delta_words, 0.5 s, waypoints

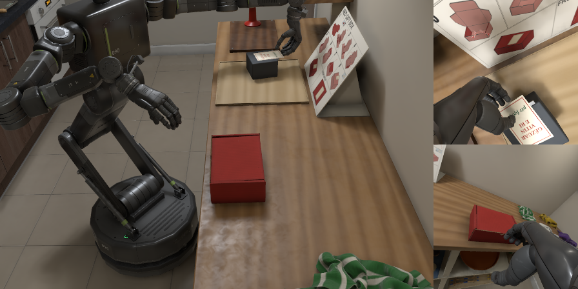R -193 723 1146, 28 96 0, 84 -24 -49, 70, tips 15 4 124, 21 89 125, 4 89 125, -12 90 122, -28 92 108. L 230 786 1766, -71 69 -13, -68 -72 -12, 27, tips 15 -26 125, 21 -68 125, 4 -68 126, -12 -68 122, -27 -71 109. Base. Camera 1746, -3 58 81, 100 5 0

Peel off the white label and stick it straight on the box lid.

R left 1 tipaway 0 open 1t500501500i500499500m500500501r500499500l500500500 L left 18 down 8 near 4 tipaway 0 open 1t500500500i499501499m500500500l500500500 B500500500
